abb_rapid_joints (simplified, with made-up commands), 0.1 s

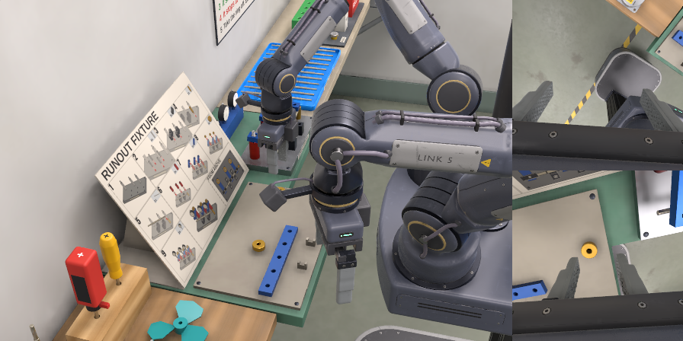R joints 4 41 28 107 -48 54 64, 430 -99 894, 0 -1 -100, -16 -99 1, 46. L joints -23 -31 -33 110 -36 93 16, 210 415 1110, 0 0 -100, 42 -91 0, 110. Torso joints 516. Base. Camera 102 1078 1775, 25 -76 -59, -96 -28 -4
T_ROB_R: MoveAbsJ [3.8,41.1,27.8,107.1,-48.0,54.3,63.7], v10, fine, tool0;
T_ROB_R: g_MoveTo 45.7;
T_ROB_L: MoveAbsJ [-23.4,-30.9,-32.7,110.3,-36.2,93.4,16.2], v10, fine, tool0;
T_ROB_L: g_MoveTo 110.0;
Set_torso [516.0];
Set_base [0.0,0.0,0.0];

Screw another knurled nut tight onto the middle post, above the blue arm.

T_ROB_R: MoveAbsJ [2.6,45.4,26.9,107.7,-51.5,51.4,61.2], v300, fine, tool0;
T_ROB_L: MoveAbsJ [-23.4,-30.8,-32.7,110.3,-36.2,93.3,16.2], v10, fine, tool0;
Set_base [0.1,-0.1,0.0];
